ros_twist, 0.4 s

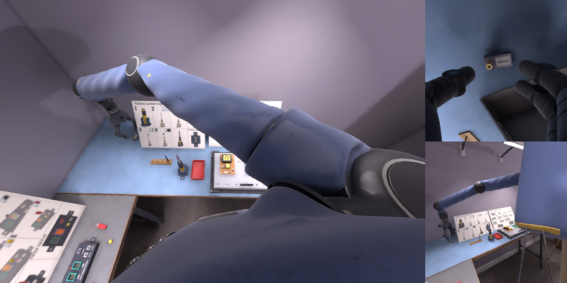R 874 247 844, -10 -6 -99, 61 -80 -1, 56, tips 0 -40 177, 15 39 178, -15 39 178. Base. Head -22 54. Camera 126 -27 1572, 54 -22 -81, -37 -93 0

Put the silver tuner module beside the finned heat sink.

twist: {linear: {x: 0.002, y: -0.006, z: -0.021}, angular: {x: 0.01, y: 0.01, z: 0.04}}
gripper: {position: 0.056}
thumb: {thumb_x: 0.000, thumb_y: 0.000, thumb_z: 0.000}
index: {index_x: 0.000, index_y: 0.000, index_z: 0.000}
middle: {middle_x: 0.000, middle_y: 0.000, middle_z: 0.000}
cmd_vel: {linear: {x: 0.000, y: 0.000}, angular: {z: 0.000}}
head: {pan: 0.00, tilt: 0.00}
